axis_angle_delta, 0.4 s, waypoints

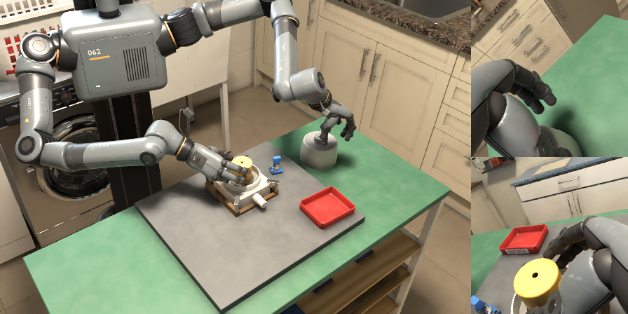R 527 225 122, -15 80 -57, 98 19 1, 62, tips 17 7 124, 27 86 125, 6 86 125, -13 40 67. L 527 530 138, 1 -1 -100, 10 -100 1, 55, tips 16 -11 123, 27 -82 125, 6 -83 124, -13 -40 67. Camera 1435 -117 945, -73 27 -63, 35 94 0

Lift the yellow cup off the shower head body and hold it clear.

right position: -0.1 1.1 -0.8; rotation: 0.62 -0.46 -0.64 0.1; gripper: 5.3; thumb: 0.0 0.6 0.0; index: 0.0 -0.1 0.0; middle: 0.0 -0.5 0.0; ring: 0.0 0.0 0.0
left position: 0.0 0.0 0.0; gripper: 5.5; thumb: 0.0 0.0 0.0; index: 0.0 0.0 0.0; middle: 0.0 0.0 0.0; ring: 0.0 0.0 0.0
